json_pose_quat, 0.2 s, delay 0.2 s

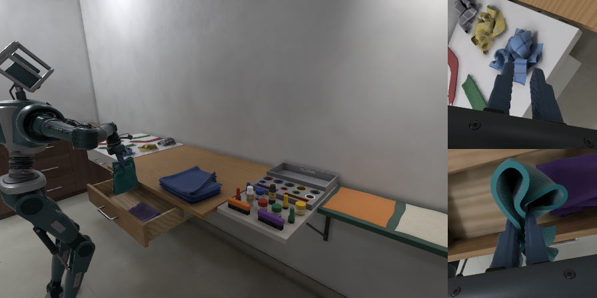R 343 -299 961, 19 -1 -98, 0 -100 1, 8. L 456 270 992, 79 -19 -58, -61 -29 -74, 20. Base. Camera -189 -1526 1403, 71 64 -29, 66 -75 -1
{"right": {"position": [0.343, -0.299, 0.961], "rotation": [0.006, 0.995, 0.002, 0.097], "gripper": 0.008}, "left": {"position": [0.456, 0.270, 0.992], "rotation": [0.201, -0.687, 0.563, -0.413], "gripper": 0.020}, "base": [0.000, 0.000, 0.000]}

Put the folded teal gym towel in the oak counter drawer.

{"right": {"position": [0.341, -0.303, 0.923], "rotation": [0.018, 0.995, 0.003, 0.095], "gripper": 0.004}, "left": {"position": [0.456, 0.270, 0.993]}}
